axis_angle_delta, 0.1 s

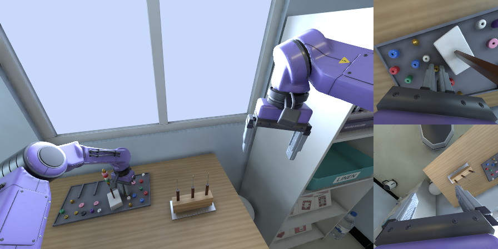R 478 -100 448, 0 0 -100, 0 100 0, 94. L 543 431 22, -9 0 -100, -2 100 0, 12. Base. Camera 138 22 699, 83 21 -51, 24 -97 0

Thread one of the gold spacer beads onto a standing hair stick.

right position: 0.0 0.0 0.0
left position: 0.1 -0.9 2.6; gripper: 0.0
base: 0.0 0.0 0.0
